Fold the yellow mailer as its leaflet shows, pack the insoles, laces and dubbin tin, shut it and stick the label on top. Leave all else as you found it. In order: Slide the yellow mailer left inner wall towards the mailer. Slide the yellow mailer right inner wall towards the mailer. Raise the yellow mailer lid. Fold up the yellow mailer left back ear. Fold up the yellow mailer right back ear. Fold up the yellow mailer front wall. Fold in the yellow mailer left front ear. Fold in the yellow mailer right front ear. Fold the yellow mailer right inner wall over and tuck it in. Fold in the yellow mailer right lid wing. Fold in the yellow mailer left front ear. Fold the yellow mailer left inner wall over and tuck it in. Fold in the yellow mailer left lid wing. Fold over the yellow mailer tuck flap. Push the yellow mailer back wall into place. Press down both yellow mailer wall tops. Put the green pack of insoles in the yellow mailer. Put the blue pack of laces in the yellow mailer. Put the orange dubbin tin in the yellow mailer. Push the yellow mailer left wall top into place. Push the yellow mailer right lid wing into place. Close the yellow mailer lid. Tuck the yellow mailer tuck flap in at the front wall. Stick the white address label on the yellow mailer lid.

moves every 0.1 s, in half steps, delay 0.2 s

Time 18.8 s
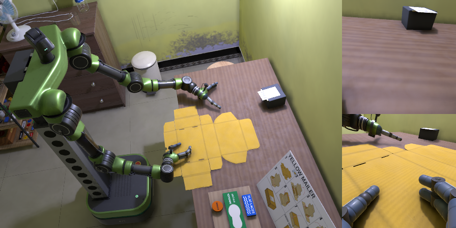C550 R457890504564524573576481438062t500460646i512539647m488539647e352853468 L518889597593537502502501400126t500600629i512397629m488398629e388834594

R493508499501502472500t500499500 L502498455
R495506498500502479500 L503500436
L505498431
R499504498498500497500 L505500426
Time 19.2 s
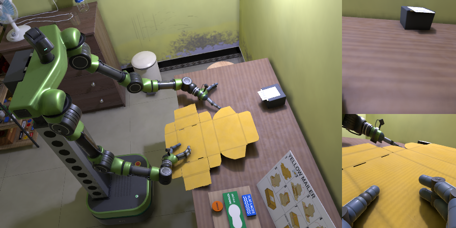C550 R456891504568510573571469437062t500461646i512539647m488540647e350853468 L518889591593537503502501400126t500600629i512397629m488398629e388835592

R499504498498500501500t500498500 L506498428
R500502500497500511500 L505498435
R502502499495500519500 L503498448
R503502501494500526500 L500498468
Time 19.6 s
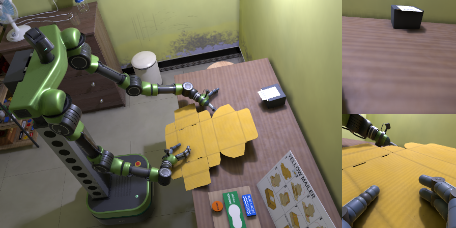C550 R456891504568510573571469437062t500460646i512539647m488539647e350853468 L520889579593537503502501400126t500600629i512397629m488398629e388836587

R503502501495500528500 L499498487
R503504501496500530500 Lt500503497
R504504500496500530500 Lt500504497
R504504500497500531500 Lt500505496
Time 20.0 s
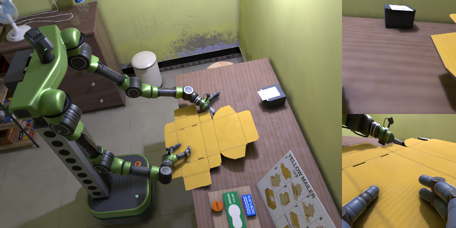C550 R457890504566522572575478438063t500459645i512539647m488539647e351853468 L520889575593537503502501400126t500600629i512397629m488398629e388836585

R503506501497500531500t500501500
R501508502498500524500t500501500
hold
hold
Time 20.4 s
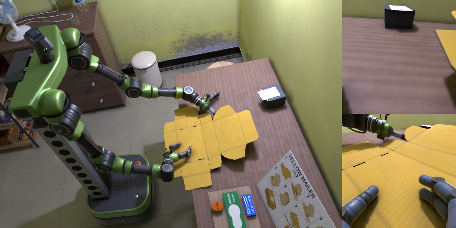C550 R458890504562532572578487438063t500459646i512539647m488539646e354852467 L520889575593537503502501400126t500604626i512397629m488398629e388836585

hold
R497512499 L502480483493512508500
R498512501 L503462469487524518500t500499500
R499512503503508505500 L499438462482540526500
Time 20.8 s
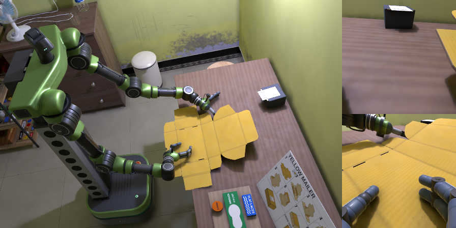C550 R458890504562534571578488438063t500459646i512539647m488539646e354852468 L520889574593538501501501400126t500604626i512397629m488398629e388835585

R498514505502516503500 L492428465483550530500
R498516508503524501500 L480422468486558533500
R499518510503526501500 L466428468492560534500t500505496
R499518510503526501500 L448442469496554534500t500506495
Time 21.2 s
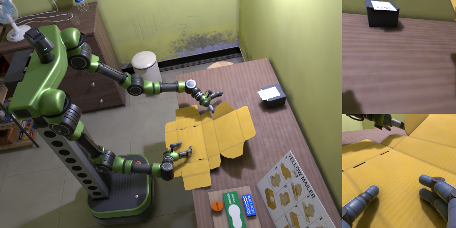C550 R458889505567532567573487433063t500460646i512539647m488539646e350853468 L519878567582550473475490404126t500599630i512397629m488398629e395830589

R499518507503526501500m500500502 L435456470498544533500t500507495
R501516506503526501500 L422476475496528534500
R501512506503526501500 L414492482496514530500t500505496
R502514508502526499500 L409502489495502519500
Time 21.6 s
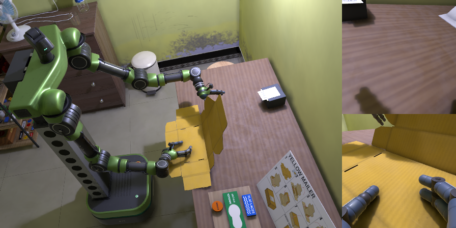C550 R459890506577530557563485424063t500460645i512539647m488539647e342854470 L510870562563562454453483413126t500603627i512397629m488398629e398826591

R502514508500526500500m500501500 L409506493495494507500
R500514504500518500500 L408510496496490497500
L408516496498486492500t500501498
R500514500t500498501 L409520498501482490500
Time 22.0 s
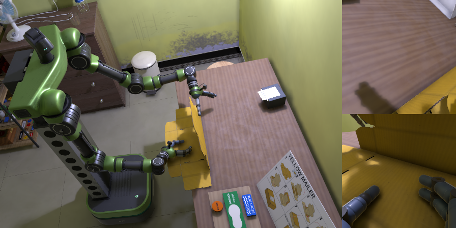C550 R460890507585527546551484415061t500461645i512539647m488539648e337854470 L495871560556568452455476414126t500605625i512397629m488398629e384838589

L411522501505478488500
Rt500497501m500500499 L419522502509478488500t500502498
L429524503509478488500
L453516501t500504496
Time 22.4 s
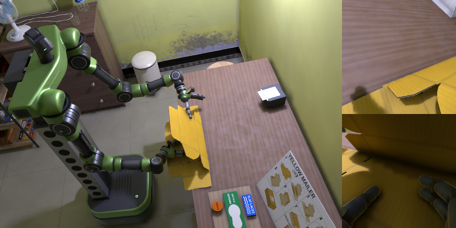C550 R460890507585527545549485414061t500461645i512539647m488540647e337854470 L478874561566565462466481408126t500602628i512397629m488398629e362849585

Rt500497501 L479508500
Rm500499500 L522494499497508502500t500503496
Rt500496501 L558486497493518508500
L593476498491528512500t500505495
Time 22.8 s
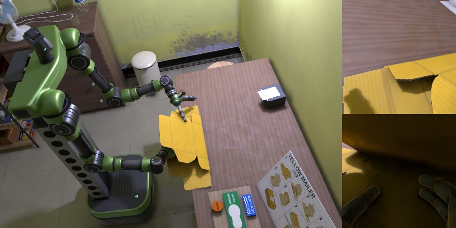C550 R460890507585527545549486414062t500461646i512539647m488540647e337854470 L473876561570563467470484406126t500601628i512397629m488398629e354851584

L614472498492532514500t500508493
Rt500496500 L625474502496528514500t500509492
L625476503500522509500
Rt500495500 L622484510505512493500t500506494
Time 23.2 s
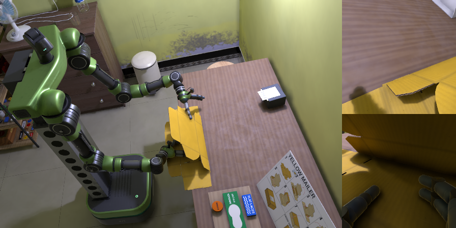C550 R460890507585527545549486414062t500461646i512539647m488539647e337854470 L488873560560565454458477412126t500602628i512397629m488398629e381840588

L615492514506502478500t500504496
L594508521504482470500t500504496
L570522523502468471500
L538524520501470481500t500502498
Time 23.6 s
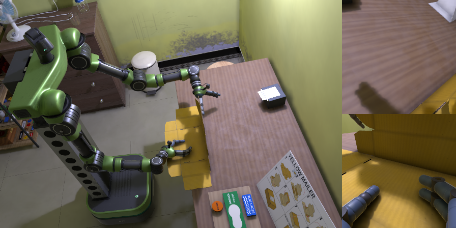C550 R460890507585527545549486414062t500460645i512539647m488539647e337854470 L509870562560563451451481415126t500604625i512397629m488398629e401823591

Rt500495501 Lt500501499
L502506503500492496500t500499501
Lt500498502
hold
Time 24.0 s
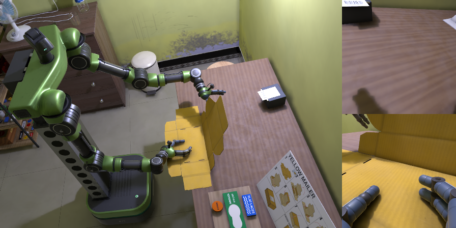C550 R460890507585527544549486414062t500460645i512539647m488539647e337854470 L517873565573557461462485409126t500605625i512397629m488398629e399825591

L497502504t500494505i500505503m500505503
L492510514501496506500t500486510i500514509m500513509
Rt500494501 L483518528502492512500m500513509
L476524539503488517500t500490507i500512508m500512508
